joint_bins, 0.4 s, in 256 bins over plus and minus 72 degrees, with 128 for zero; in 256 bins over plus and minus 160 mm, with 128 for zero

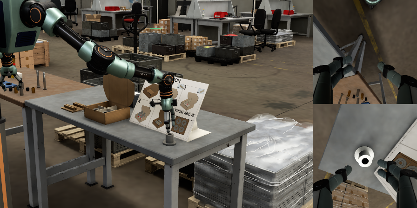R joints 3 56 55 58 -66 -49, 379 -694 908, 10 -8 -99, 94 33 7, 56, tips 0 -37 145, 12 35 147, -12 36 147. L joints -20 26 126 14 -93 -28, 358 340 961, 21 14 -97, -74 67 -7, 55, tips 0 37 145, 12 -35 147, -12 -35 146. Torso joints 875. Base. Camera -1254 -1552 1548, 83 48 -28, 50 -87 1

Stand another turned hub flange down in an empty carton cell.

138 120 111 122 133 117 56 128 144 124 128 115 125 128 115 125 128 128 128 128 128 128 113 128 128 128 128 128 128 128 128 128 128 128 128 128
